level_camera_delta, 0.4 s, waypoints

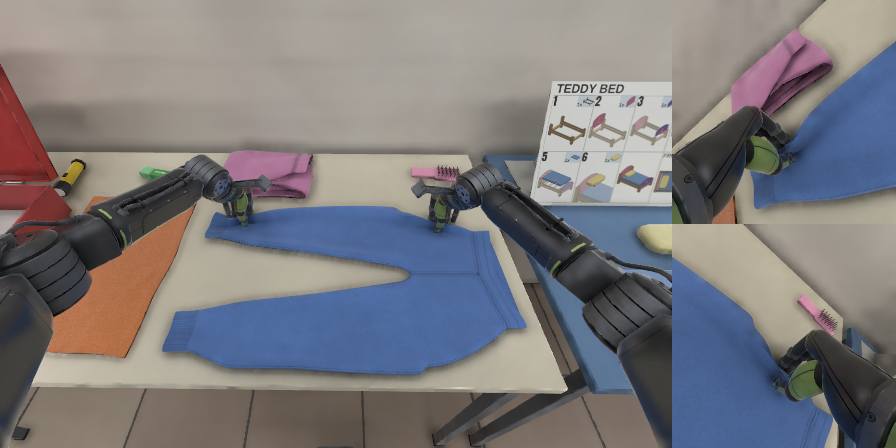R 244 596 537, -1 100 -8, 1 8 100, 6, tips 15 31 125, 21 54 126, 4 50 126, -12 47 121, -28 49 110. L -225 596 557, 0 100 -9, -2 -9 -100, 5, tips 15 -33 125, 22 -54 126, 4 -52 126, -13 -48 122, -28 -49 109. Base. Head 0 48. Camera 612, 0 74 67, 100 0 0

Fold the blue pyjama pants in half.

R501505498500500500494t505541480i498476488m501488493r500501500l500499500 L499504498500500500495t507453474i497528486m501514492r500501500l500500500 B500500500
